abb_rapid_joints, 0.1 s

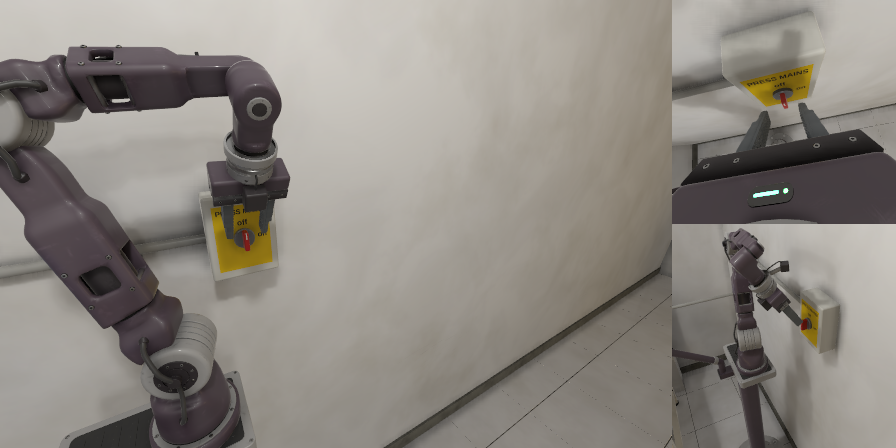R joints 12 -24 8 109 39 97 89, 238 121 1251, 0 58 -82, 100 0 0, 50. Camera 154 -378 1428, 45 83 -34, 88 -48 0
MoveAbsJ [12.3,-24.4,8.4,109.0,38.9,96.8,89.4], vmax, fine, tool0;
g_MoveTo 50.0;

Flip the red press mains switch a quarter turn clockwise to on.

MoveAbsJ [12.1,-24.7,12.2,114.3,40.3,90.7,89.0], vmax, fine, tool0;
g_MoveTo 32.0;
